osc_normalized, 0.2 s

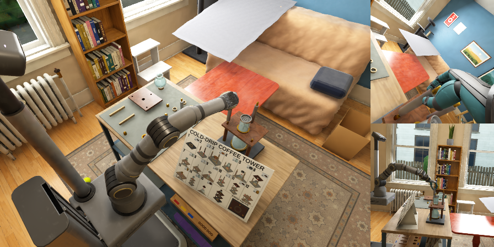R 675 -42 312, 23 7 -97, 92 32 24, 13, tips 13 26 105, 17 52 105, 3 51 105. Base. Camera -29 -431 1063, 46 47 -75, 70 -71 -1

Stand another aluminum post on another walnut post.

[-0.002, -0.001, -0.001, 0.000, 0.010, 0.000, 1.00, 0.000, 0.000, 0.000, 0.000, 0.000, 0.000, 0.000, 0.000, 0.000, 0.000, 0.000, 0.000]
